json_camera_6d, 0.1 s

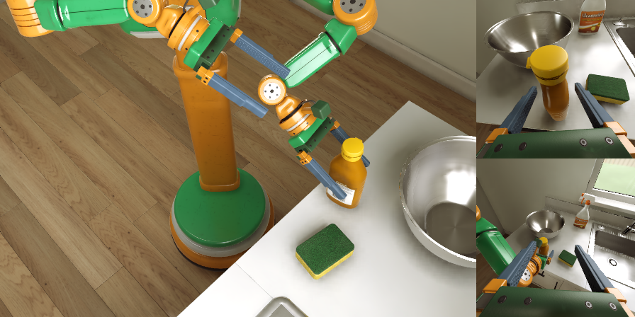R 51 -109 762, 82 55 12, -43 75 -51, 80. L 218 36 927, 68 72 15, -61 67 -43, 78. Camera 867, -6 -58 -81
{"right": {"position": [0.051, -0.109, 0.762], "rotation": [0.369, -0.368, -0.853, -0.429, 0.747, -0.508], "gripper": 0.080}, "left": {"position": [0.218, 0.036, 0.927], "rotation": [0.411, -0.202, -0.889, -0.606, 0.668, -0.432], "gripper": 0.078}}

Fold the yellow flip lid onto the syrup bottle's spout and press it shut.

{"right": {"position": [0.052, -0.108, 0.763], "rotation": [0.370, -0.367, -0.854, -0.428, 0.748, -0.507], "gripper": 0.080}, "left": {"position": [0.219, 0.037, 0.930], "rotation": [0.412, -0.200, -0.889, -0.606, 0.668, -0.431], "gripper": 0.080}}
